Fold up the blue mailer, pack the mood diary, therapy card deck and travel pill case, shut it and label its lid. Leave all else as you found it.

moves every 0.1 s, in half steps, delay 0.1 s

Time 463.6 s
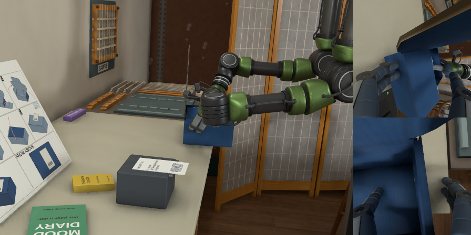C514 R528598627463593505509499600121t500430646i512568647m488568646e636538634 L521580575480558579533428561101t500585640i512467647m488469646e609538525

Lm500506500
Lm500501500
Lm500496500
Lm500492500
Lm500489500
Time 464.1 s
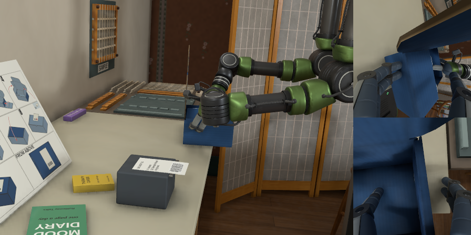C514 R528598627463593505509498600120t500430646i512568647m488568647e636538634 L521580575480558579533428561098t500585640i512471645m488470647e609538525

L500500500
Rm500499501 Li500501500m500499500
Lm500504500
hold
hold
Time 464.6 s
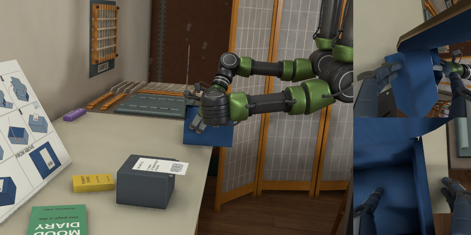C514 R528598627463593505509498600120t500431646i512568647m488568647e636538634 L521580575480558579533428561100t500585640i512471645m488466647e609538525

Rt500503500 L499502502m500502500
Rm500499500
hold
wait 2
Rt500503502 Lt500487505
Lt500482506
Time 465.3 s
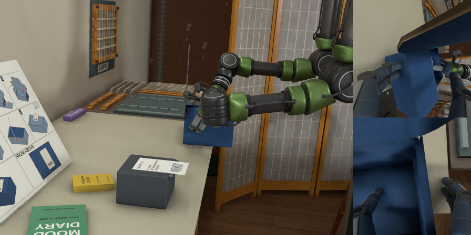C514 R528598627463593505509498600120t500431645i512568647m488568647e635538634 L521580575480558579533428561097t500583641i512471645m488467647e609538525

Lt500471509
Rm500499500 Lt500472506
Lt500475503
Rt500503501 Lt500481500
Lt500485497
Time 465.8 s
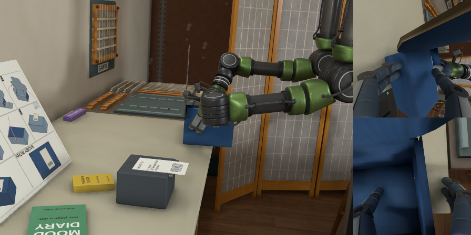C514 R528598627463593505509498600121t500430645i512568647m488568646e635538634 L521580575480558579533428561059t500545650i512471645m488467647e609538525

Lt500487496
hold
hold
L499502504495498503500
Rt500503502 L498502509487494507500
